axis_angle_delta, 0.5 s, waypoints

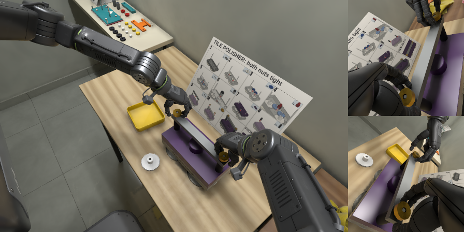R 506 -103 170, 2 -4 -100, 15 99 -4, 35, tips 12 17 104, 20 64 106, 5 64 105, -8 36 48, -18 34 44. L 492 111 169, -6 2 -100, -81 58 6, 35, tips 14 -16 104, 21 -63 105, 5 -63 105, -8 -34 48, -18 -35 44. Base. Camera 213 -239 724, 38 49 -79, 80 -60 0

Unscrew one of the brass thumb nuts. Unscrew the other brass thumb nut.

right position: -0.1 0.4 0.2; rotation: 0.06 -0.02 -1.00 64.2; gripper: 3.6; thumb: 0.0 -0.1 0.0; index: 0.0 -0.1 -0.1; middle: 0.0 0.0 0.0; ring: 0.0 -0.1 0.5; little: 0.0 -0.1 0.4
left position: 0.5 0.2 0.3; rotation: -0.07 0.00 -1.00 63.4; gripper: 3.7; thumb: -0.1 0.1 0.0; index: -0.1 -0.1 0.0; middle: 0.1 0.0 0.1; ring: -0.1 0.1 0.6; little: 0.0 0.2 0.4
base: 0.0 0.0 0.0
